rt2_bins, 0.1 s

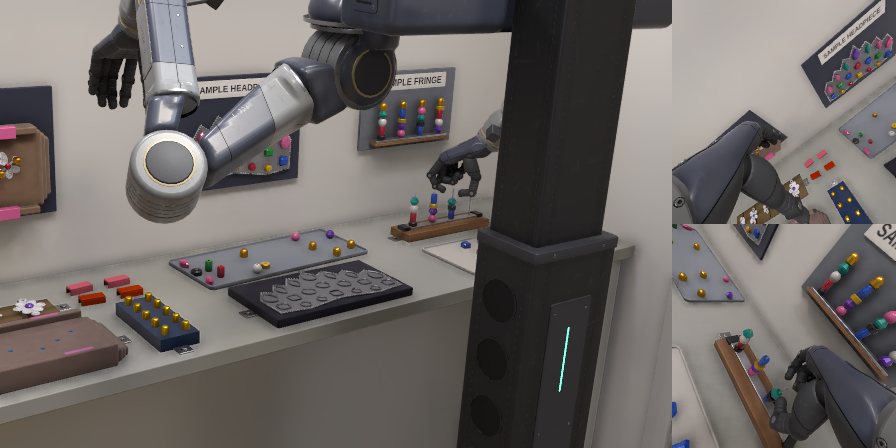R 459 -348 891, 5 3 -100, 85 52 6, 15, tips 17 26 107, 17 68 108, 6 43 73, -10 40 65, -22 40 57. L 355 401 1149, 0 0 -100, -100 0 0, 96, tips 15 12 123, 21 -106 124, 4 -106 125, -13 -107 122, -28 -104 102. Base. Camera -941 947 1434, 77 -55 -31, -57 -82 6

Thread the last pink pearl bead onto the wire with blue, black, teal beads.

0 130 138 134 130 129 117 215 128 128 128 128 128 128 128 128 128 128 128 128 128 128 128 128 128 128 128 128 128 0 128 128 128 128 128 128 128 128 128 128 128 128 128 128 128 128 128 128
